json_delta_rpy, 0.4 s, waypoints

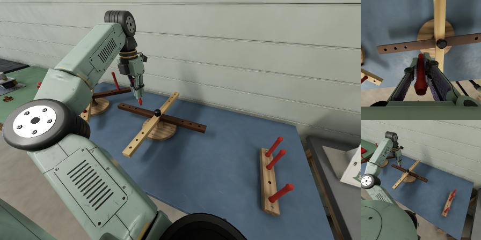R 626 401 206, -1 -1 -100, -11 -99 1, 11. Base. Head 23 42. Camera 233 33 503, 68 29 -67, 39 -92 0

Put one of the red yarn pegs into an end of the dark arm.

{"arm": {"position": {"x": 15.1, "y": 85.9, "z": -19.6}, "rotation": {"roll": 0.6, "pitch": -0.5, "yaw": 6.2}, "grip": 0.06}}
